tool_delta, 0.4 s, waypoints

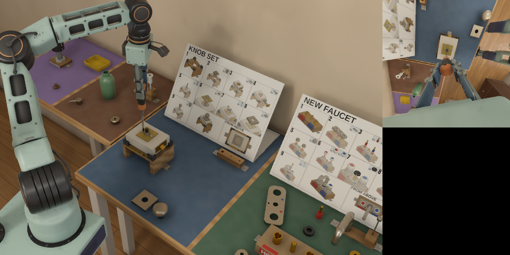R -149 866 1159, -3 100 0, -19 0 -98, 31. Base. Camera 1963, 1 66 75, 100 -1 0

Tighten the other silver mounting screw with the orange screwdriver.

R495502500500500608469 B500499500
